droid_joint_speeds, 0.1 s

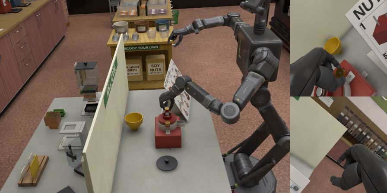R joints 98 94 -95 124 48 -36 48, 467 -385 361, 50 5 -87, 86 7 50, 22, tips 15 21 124, 15 73 125, 7 43 74, -10 40 66, -22 39 60. L joints 43 34 -43 101 37 -77 28, 525 162 165, -1 0 -100, -96 27 1, 9, tips 15 -29 124, 16 -63 125, 6 -43 71, -10 -40 63, -21 -40 56. Torso joints 384. Base. Camera 538 1673 1133, 6 -86 -50, -100 -3 -7

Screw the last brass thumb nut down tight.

[0.00, 0.00, 0.00, 0.00, 0.00, 0.00, 0.00, 0.77, 0.000, 0.000, 0.000, 0.000, 0.000, 0.000, 0.000, 0.000, 0.000, 0.000, 0.000, 0.000, 0.000, 0.000, 0.000, 0.07, 0.11, 0.00, -0.14, 0.56, 0.27, -0.80, 1.00, -0.009, 0.067, 0.030, -0.008, -0.060, 0.030, 0.000, 0.000, 0.000, 0.001, 0.000, -0.015, -0.005, 0.001, -0.016, 0.000, 0.000, 0.000, 0.00]
